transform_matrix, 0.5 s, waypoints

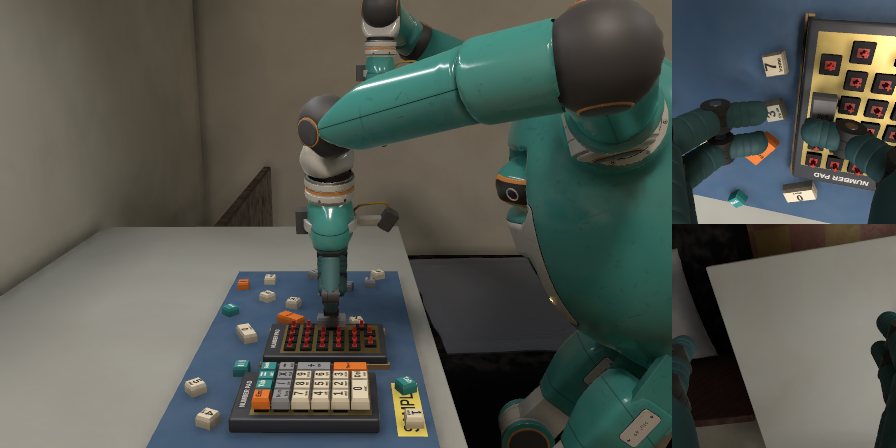R 392 -133 221, 0 0 -100, 0 100 0, 126, tips 0 -75 146, 12 74 147, -12 74 147. L 430 335 53, 1 -18 -98, -10 98 -18, 21, tips 0 20 130, 12 -18 131, -12 -18 131. Camera 337 1071 349, 11 -96 -25, -99 -12 -1
right matrix: -1.000 0.002 0.000 0.392 0.002 1.000 0.001 -0.133 0.000 0.001 -1.000 0.221; gripper: 0.126; thumb: 0.000 -0.075 0.146; index: 0.012 0.074 0.147; middle: -0.012 0.074 0.147
left matrix: -0.995 -0.101 0.015 0.430 -0.102 0.979 -0.177 0.335 0.004 -0.178 -0.984 0.053; gripper: 0.021; thumb: 0.000 0.020 0.130; index: 0.012 -0.018 0.131; middle: -0.012 -0.018 0.131

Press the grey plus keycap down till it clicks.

left matrix: -0.995 -0.096 0.033 0.432 -0.101 0.933 -0.347 0.321 0.002 -0.348 -0.937 0.043; index: 0.012 -0.019 0.131; middle: -0.012 -0.017 0.131
